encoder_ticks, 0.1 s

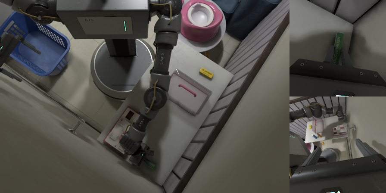R joints 24 125 13 136 -25 43 -56, 338 -271 544, 37 60 -71, 85 -52 0, 110. L joints 74 -3 -102 35 -62 -37 8, 728 167 41, 47 39 -79, 82 -53 23, 23. Torso joints 763. Base. Camera 617 144 1445, -17 1 -99, 1 100 1
2322,3467,2198,3592,1759,2536,1409,110,2893,2011,882,2441,1341,1628,2141,23,763,0,0,2048

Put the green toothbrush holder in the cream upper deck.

2321,3467,2198,3592,1759,2536,1409,110,2930,2070,875,2596,1314,1620,2135,0,763,0,0,2048
